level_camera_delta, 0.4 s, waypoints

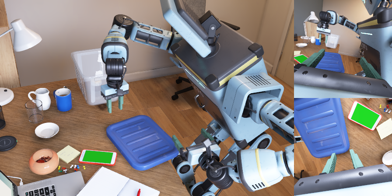R -105 846 1193, 0 100 0, -85 0 -52, 42. L 190 778 939, -37 0 93, 93 0 37, 110. Camera 1756, 2 55 83, 100 -4 0

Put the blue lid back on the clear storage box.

R530542411500498500500 L500500500
